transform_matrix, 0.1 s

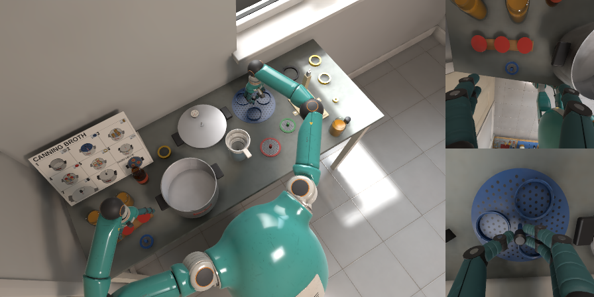R 608 -426 62, 0 -1 -100, 13 99 -1, 14, tips 0 -18 146, 12 13 146, -12 14 147. L 379 334 219, 0 0 -100, 0 -100 0, 126, tips 0 75 145, 12 -74 147, -12 -74 147. Base. Camera -39 151 1424, 35 -20 -92, -59 -81 -5
right matrix: -0.992 0.127 0.001 0.608 0.127 0.992 -0.007 -0.426 -0.001 -0.006 -1.000 0.062; gripper: 0.014; thumb: 0.000 -0.018 0.146; index: 0.012 0.013 0.146; middle: -0.012 0.014 0.147
left matrix: 1.000 0.000 0.000 0.379 0.000 -1.000 0.000 0.334 0.000 0.000 -1.000 0.219; gripper: 0.126; thumb: 0.000 0.075 0.145; index: 0.012 -0.074 0.147; middle: -0.012 -0.074 0.147
base: 0.000 0.000 0.000

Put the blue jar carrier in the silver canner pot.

right matrix: -0.992 0.126 0.000 0.608 0.126 0.992 -0.007 -0.426 -0.001 -0.007 -1.000 0.062; thumb: 0.000 -0.018 0.145; index: 0.012 0.009 0.146; middle: -0.012 0.016 0.147
